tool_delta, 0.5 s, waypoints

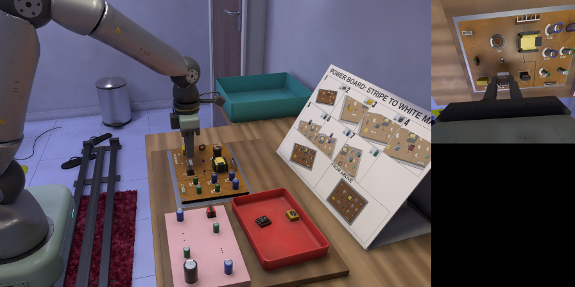R -80 492 831, 0 100 0, 21 0 -98, 23. Base. Camera 561, -1 49 87, 100 1 0

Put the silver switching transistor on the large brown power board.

R500500512500500500498 B500500500
